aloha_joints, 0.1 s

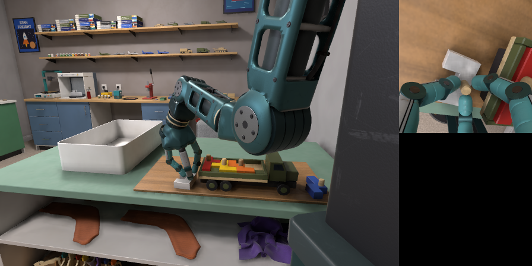R joints -17 5 98 13 -75 133, 448 99 47, 7 -25 -97, -51 -84 18, 18, tips 0 -16 153, 16 9 152, -16 9 152. Torso joints 759. Base. Camera -162 183 329, 95 -18 -26, -19 -98 -1
[-0.298, 0.094, 1.709, 0.232, -1.307, 2.328, 0.12, 0.000, -0.016, 0.153, 0.016, 0.009, 0.152, -0.016, 0.009, 0.152, 0.759, 0.000, 0.000, 0.000]

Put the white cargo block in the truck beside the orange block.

[-0.298, 0.093, 1.710, 0.232, -1.308, 2.328, 0.06, 0.000, -0.010, 0.153, 0.012, 0.007, 0.152, -0.013, 0.007, 0.152, 0.759, 0.000, 0.000, 0.000]
